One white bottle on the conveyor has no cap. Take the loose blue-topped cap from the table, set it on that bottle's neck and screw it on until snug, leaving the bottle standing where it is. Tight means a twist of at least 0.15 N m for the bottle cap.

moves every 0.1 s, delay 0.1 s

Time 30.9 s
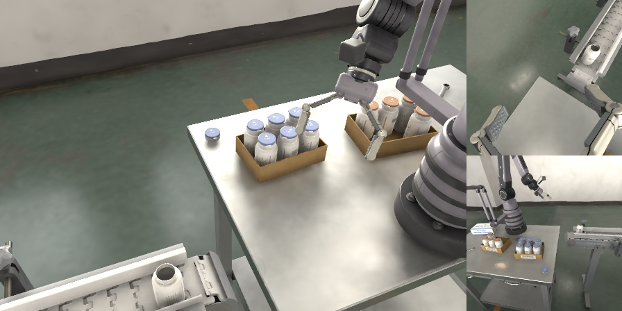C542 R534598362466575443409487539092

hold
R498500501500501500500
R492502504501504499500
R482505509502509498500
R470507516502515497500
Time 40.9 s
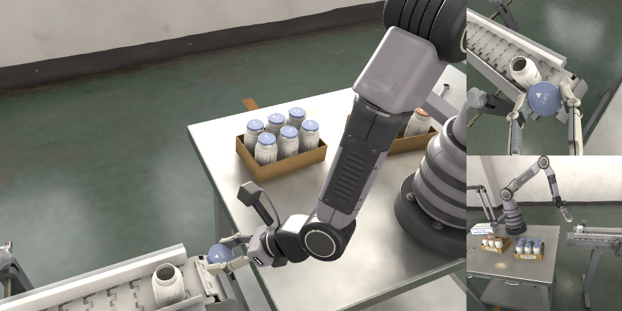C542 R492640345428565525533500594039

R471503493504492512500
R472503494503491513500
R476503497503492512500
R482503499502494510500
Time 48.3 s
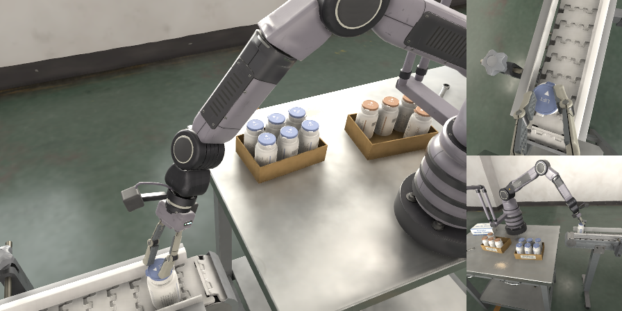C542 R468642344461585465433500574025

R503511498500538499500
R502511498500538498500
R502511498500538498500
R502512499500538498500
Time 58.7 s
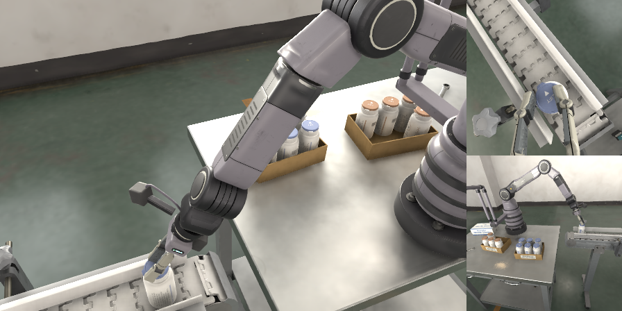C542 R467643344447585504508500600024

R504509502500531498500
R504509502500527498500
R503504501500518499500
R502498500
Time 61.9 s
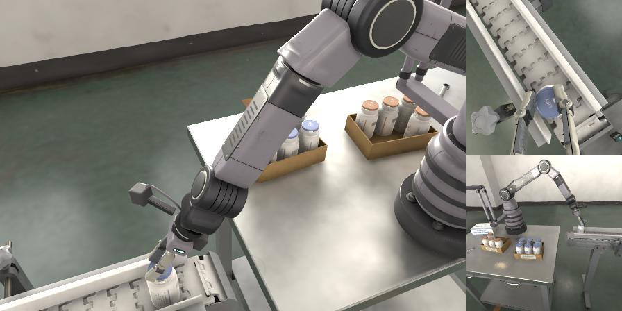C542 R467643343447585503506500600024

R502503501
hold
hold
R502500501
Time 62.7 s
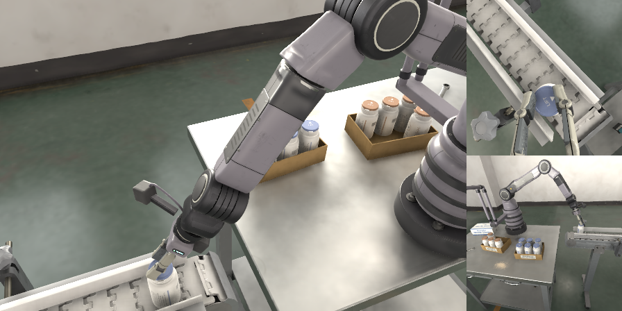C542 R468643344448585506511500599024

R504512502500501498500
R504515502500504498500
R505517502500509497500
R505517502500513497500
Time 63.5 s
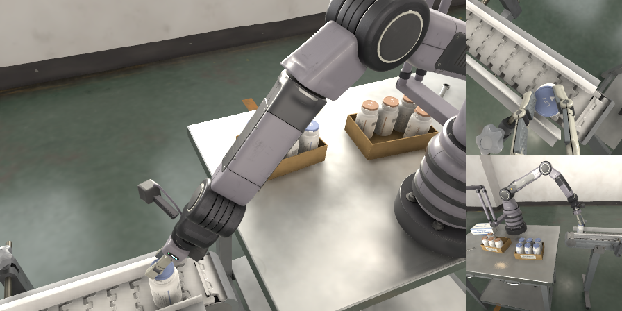C542 R468643345452586519537501593025

R504517502500516497500
R504517503500514498500
R504516503499512498500
R502511502500508498500
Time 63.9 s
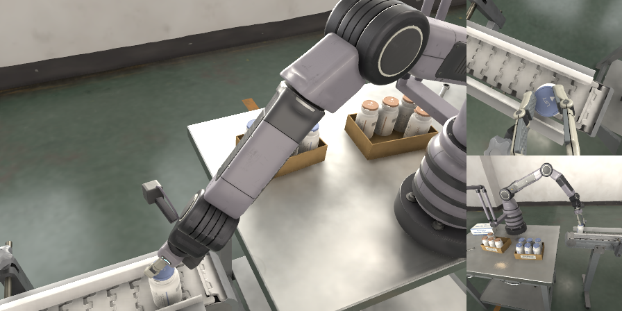C542 R468643345456586527554501584025

R501505501501504499500
R500500501501501500500
R499496501501501501500
R499495500
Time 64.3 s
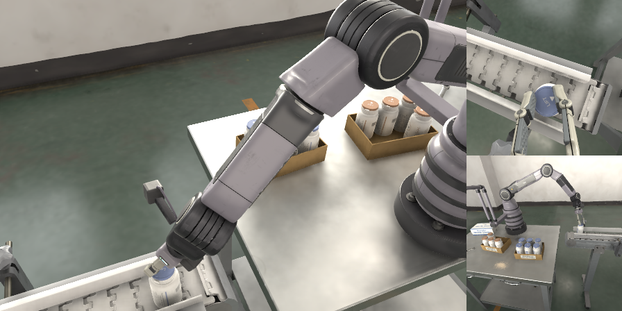C542 R468643345457585529556500583024

hold
hold
R500500500
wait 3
R500500501
hold
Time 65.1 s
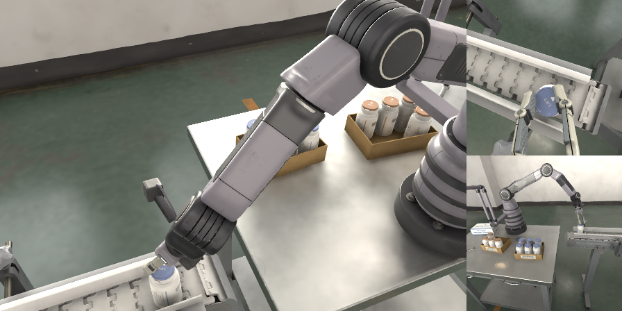C542 R468642345457585530557500582024

hold
hold
R502491498502500502540
R506482495504500505540
R517478488505500507540
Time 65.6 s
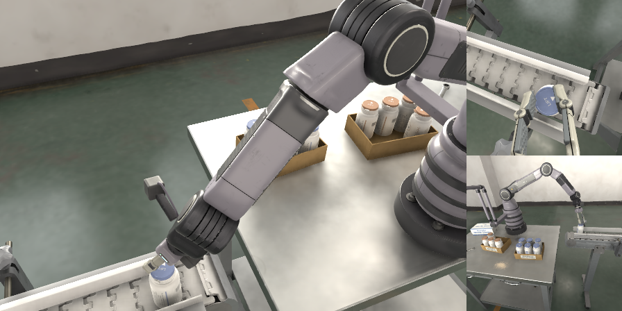C542 R469639344455583531557500582027

R526478482505500508540
R532482478505500507540
R534488477505500506540
R530493480503500505537
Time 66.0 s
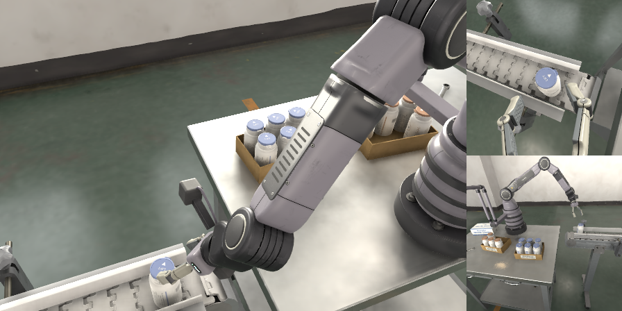C542 R482630335445575538557500582064

R523496484502500503500
R512498491
R504499497
R500500500500500500500
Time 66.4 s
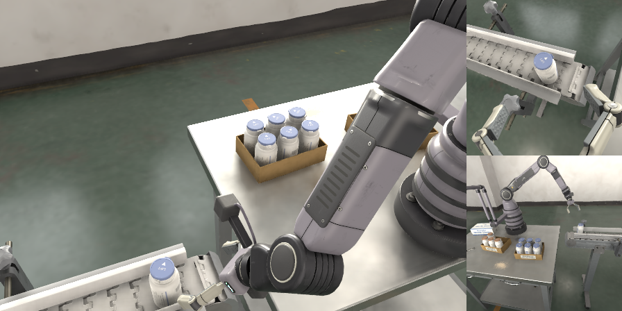C542 R488629331443572539557500582092

R500500500
hold
hold
hold
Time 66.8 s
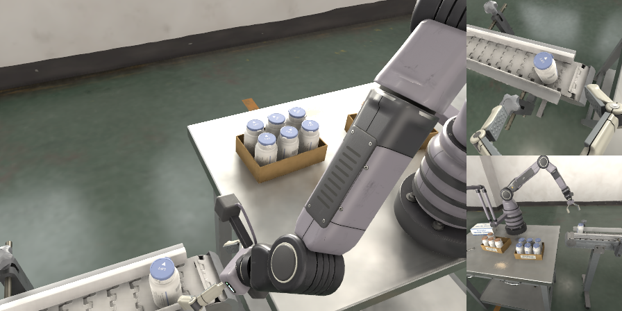C542 R488629331443572539557500582092

hold
hold
hold
hold
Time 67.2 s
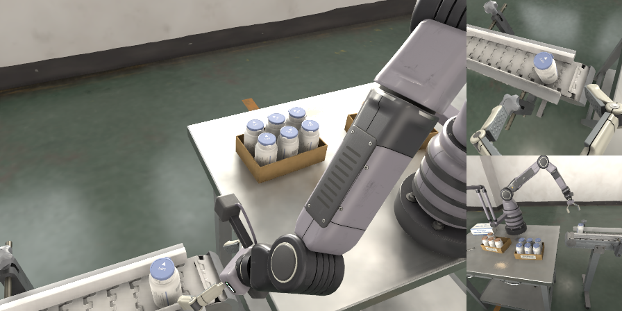C542 R488629331443572539557500582092

done
